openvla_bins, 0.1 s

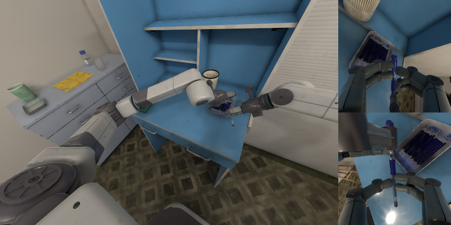R 291 1 562, -42 26 87, 88 -9 46, 2, tips 0 -11 129, 12 8 130, -12 8 130. L 283 -67 575, 74 0 67, 64 -28 -72, 3, tips 0 10 127, 12 -8 131, -12 -10 131. Camera 537, -15 -66 -74

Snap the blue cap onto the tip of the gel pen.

128 128 128 128 128 128 0 128 128 128 128 128 128 128 128 128 128 129 128 128 128 128 0 128 128 128 128 128 128 128 128 128
